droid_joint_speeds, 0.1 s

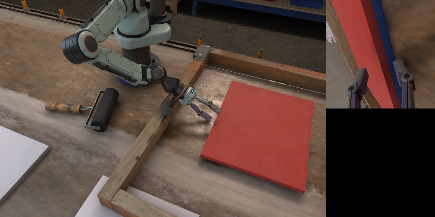R joints 42 84 28 140 -46 -39 -26, 317 137 816, 63 62 -47, -33 -33 -88, 37. Camera 798 -194 1424, -65 24 -72, 36 93 -2

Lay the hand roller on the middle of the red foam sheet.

[-0.30, -1.33, 0.26, 0.25, 0.60, -0.08, 1.68, 0.52]
